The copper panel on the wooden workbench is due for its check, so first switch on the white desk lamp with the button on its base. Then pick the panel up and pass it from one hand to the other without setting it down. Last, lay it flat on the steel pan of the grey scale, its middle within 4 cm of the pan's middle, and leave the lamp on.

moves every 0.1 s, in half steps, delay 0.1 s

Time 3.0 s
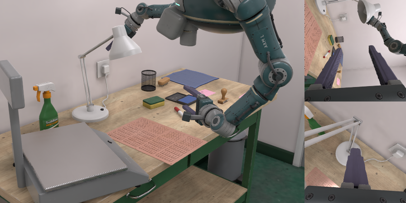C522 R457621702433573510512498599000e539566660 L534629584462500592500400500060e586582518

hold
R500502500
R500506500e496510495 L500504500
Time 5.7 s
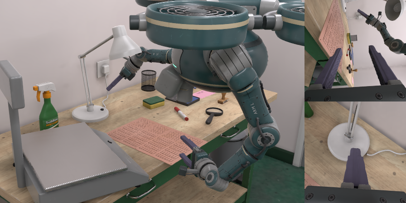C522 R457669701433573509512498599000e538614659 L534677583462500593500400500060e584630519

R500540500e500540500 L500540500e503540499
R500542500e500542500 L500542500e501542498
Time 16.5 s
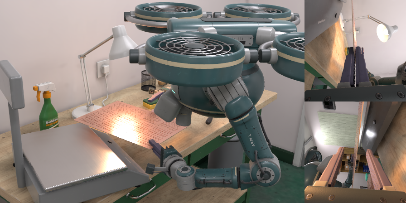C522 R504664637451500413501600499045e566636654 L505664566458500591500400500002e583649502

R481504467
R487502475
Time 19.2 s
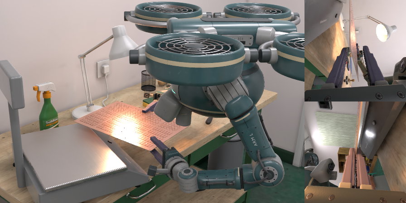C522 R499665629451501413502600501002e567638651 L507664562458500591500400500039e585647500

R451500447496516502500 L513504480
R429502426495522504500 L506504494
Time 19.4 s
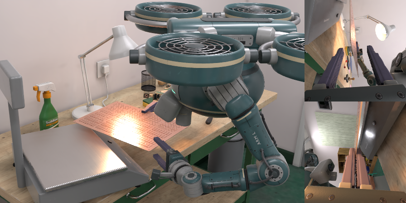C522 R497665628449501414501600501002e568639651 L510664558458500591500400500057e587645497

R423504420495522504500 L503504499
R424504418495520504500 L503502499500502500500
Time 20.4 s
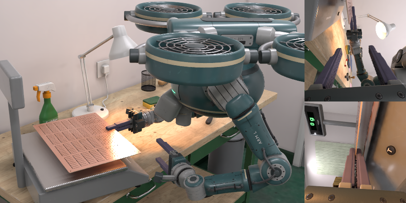C522 R465667593422500437500600500002e565652627 L511665557459500591500400500060e588645497

R493500493499502502500
R498498499
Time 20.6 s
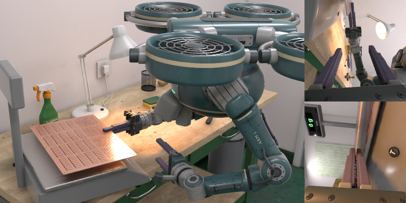C522 R463668591421499438499600500002e564653626 L511665557459500591500400500060e588645497

hold
hold
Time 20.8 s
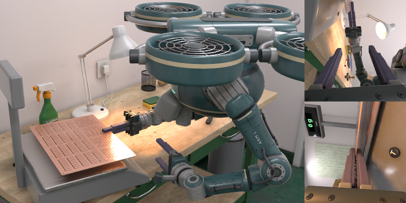C522 R463668590421500439500600500002e564653626 L511665557459500591500400500060e588645497

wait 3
R499496502
hold
hold
R498496499
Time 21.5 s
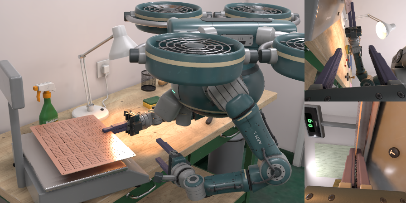C522 R463668591421500439500600500002e564653626 L511665557459500591500400500060e588645497

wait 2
R501502498
R501506498
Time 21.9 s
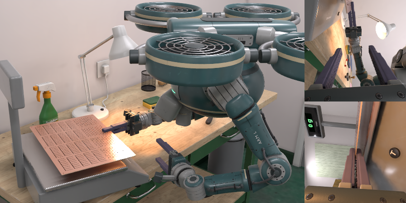C522 R463668591421500439500600500002e564653626 L511665557459500591500400500060e588645497

R499508497496500502500
R499508497
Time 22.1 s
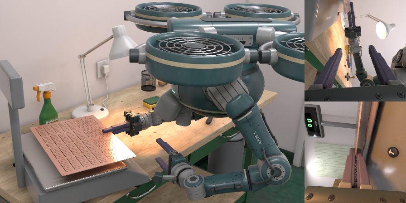C522 R463668590421500439500600500002e564653625 L511665557459500591500400500060e588645497

R498510499
R500510500
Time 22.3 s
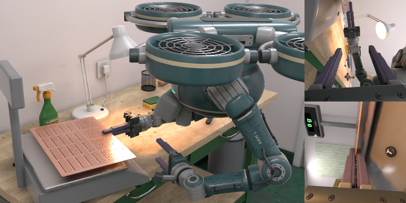C522 R463670590421499439499600499002e563654624 L511665557459500591500400500060e588645497

R500508500
R500508500
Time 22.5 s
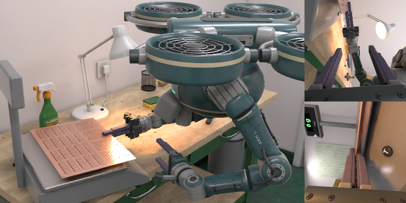C522 R463671590421499439500600499002e563654624 L511665557459500591500400500060e588645497

R497508501
R498508499
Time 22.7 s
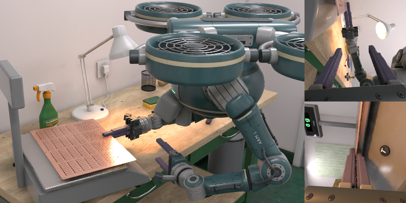C522 R463672590421499439500600499002e563654623 L511665557459500591500400500060e588645497

R500508500
R500500500500500500500
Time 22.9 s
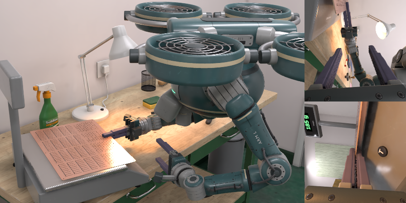C522 R463673590421498439499600499002e562654623 L511665557459500591500400500060e588645497

hold
hold
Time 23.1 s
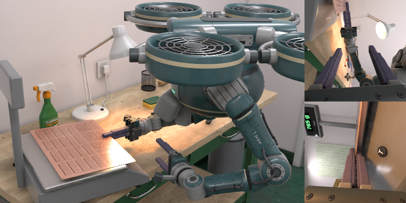C522 R463673590421498439498600499002e562654623 L511665557459500591500400500060e588645497

hold
hold
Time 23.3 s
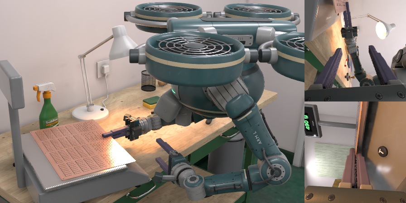C522 R463673590421499439499600500002e562654623 L511665557459500591500400500060e588645497

hold
R500500500497500501512
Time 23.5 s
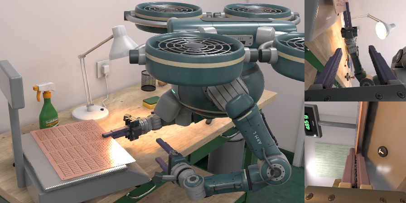C522 R463673590421499439499600499002e562654623 L511665557459500591500400500060e588645497

hold
hold
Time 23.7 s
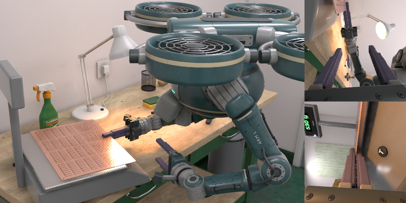C522 R463673590421499439499600499002e562654623 L511665557459500591500400500060e588645497

hold
hold
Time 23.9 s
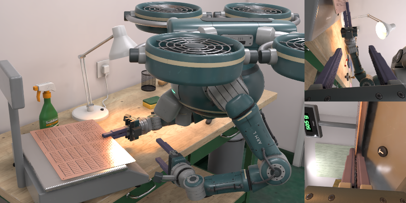C522 R463673590421499439499600499006e562654623 L511665557459500591500400500060e588645497

hold
hold
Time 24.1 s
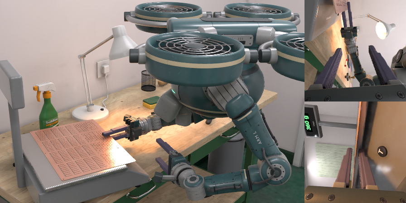C522 R463673590421498439499600498014e562654623 L511665557459500591500400500060e588645497

R508500505
R517500514
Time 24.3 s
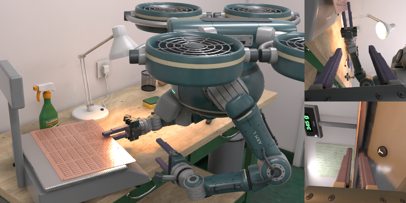C522 R463673590421498439499600498014e562654623 L511665557459500591500400500060e588645497

R528500523
R535500527
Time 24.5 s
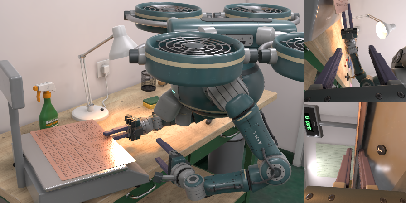C522 R464673591421498439499600498014e563654623 L511665557459500591500400500060e588645497

R530494524
R521488516
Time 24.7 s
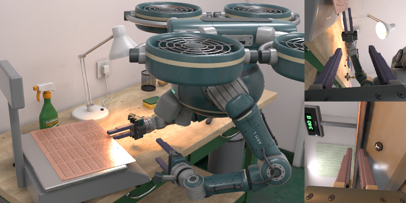C522 R468673594421498439499600498014e566653624 L511665557459500591500400500060e587645497

R507486504
R493488496
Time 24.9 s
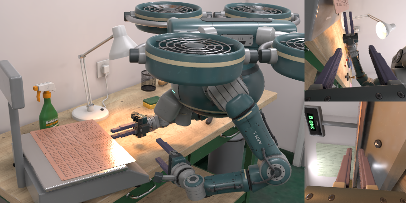C522 R470671596421498439499600498014e569652625 L511665557459500591500400500060e587645497

R482492484
R475496477
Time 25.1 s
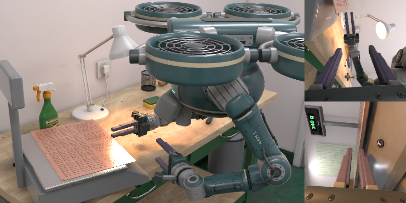C522 R470670596421498439499600498014e569651625 L511665557459500591500400500060e587645497

R472500473
R472500473
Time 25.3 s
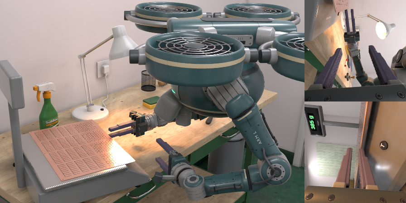C522 R468670594421498439499600498014e567652625 L511665557459500591500400500060e588645497

R478498479
R485500486
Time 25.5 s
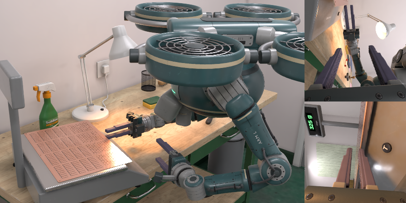C522 R465670591421498439499600498014e565653624 L511665557459500591500400500060e588645497

R493500493
hold
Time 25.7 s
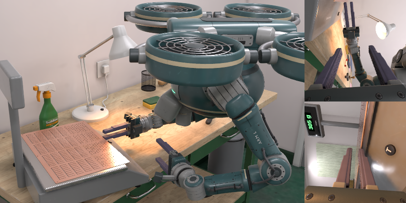C522 R463670589421498439499600498014e563654624 L511665557459500591500400500060e588645497

R498500499
hold
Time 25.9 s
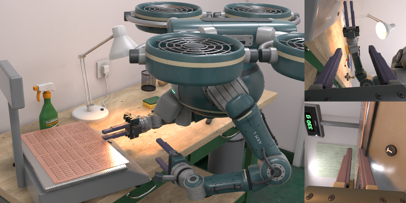C522 R463670589421498439499600498014e563654624 L511665557459500591500400500060e588645497

hold
hold
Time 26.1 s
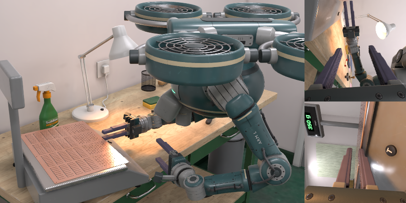C522 R463670589421498439499600498014e563654624 L511665557459500591500400500060e588645497

hold
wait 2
R512502510500500500540
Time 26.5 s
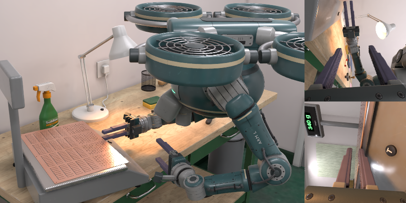C522 R463670589421498439499600498014e563654624 L511665557459500591500400500060e588645497

R528500520500500500540
R542498531500500500540
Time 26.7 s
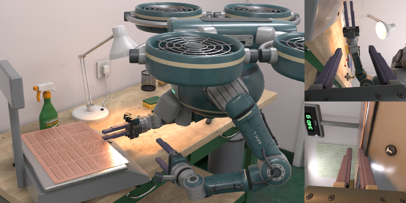C522 R463670589421498439499600498014e564654624 L511665557459500591500400500060e588645497

R544494535500500500540
R540494530500500500532
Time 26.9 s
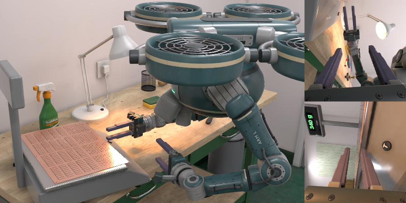C522 R468670592421498439499600498028e567652625 L511665557459500591500400500060e587645497

R529492521
R517494511
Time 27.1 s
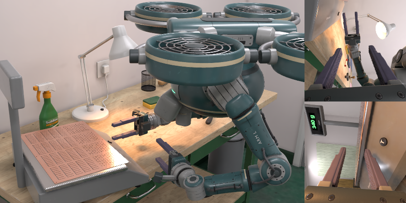C522 R472669596421499439499600498046e571650626 L511665557459500591500400500060e587645497

hold
hold
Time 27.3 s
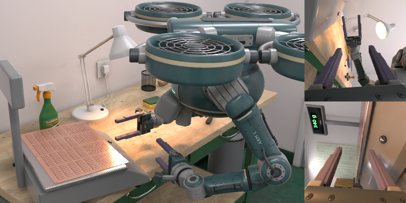C522 R474668597421499439499600499060e573649627 L511665557459500591500400500060e587645497

hold
hold
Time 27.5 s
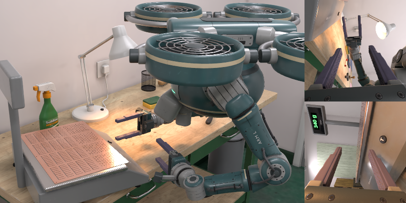C522 R474668597421498439499600498060e573649627 L511665557459500591500400500060e588645497

hold
hold
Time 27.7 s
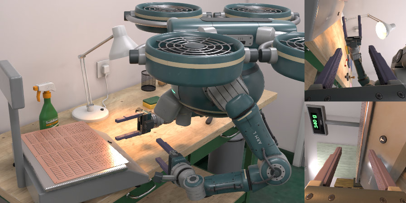C522 R474668597421498439499600498060e573649626 L511665557459500591500400500060e588645497

hold
hold
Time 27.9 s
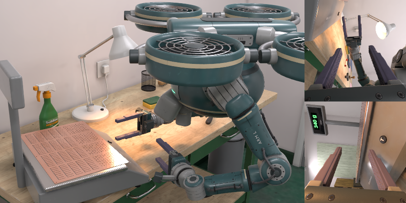C522 R474668597421498439499600498060e573649626 L511665557459500591500400500060e588645497

hold
hold
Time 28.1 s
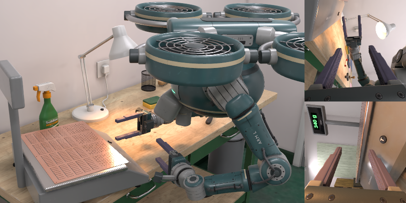C522 R474668597421498439499600498060e573649626 L511665557459500591500400500060e588645497

done
